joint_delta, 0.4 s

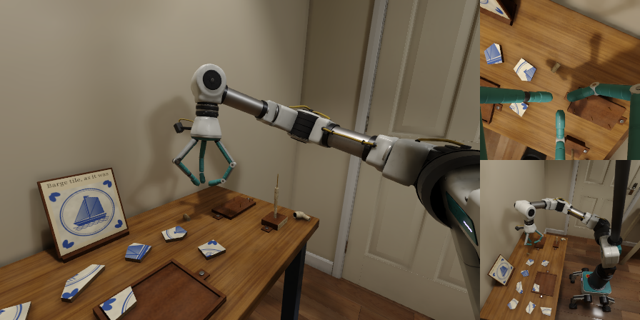R joints 120 26 -78 77 -80 103 -24, 650 -28 79, -2 12 -99, -23 -97 -11, 26, tips 0 -20 167, 17 9 167, -17 10 167. Torso joints 122. Camera 281 399 313, 50 -83 -24, -85 -52 3

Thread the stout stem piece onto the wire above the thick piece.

R495425417425465465559501i500501499m500500500
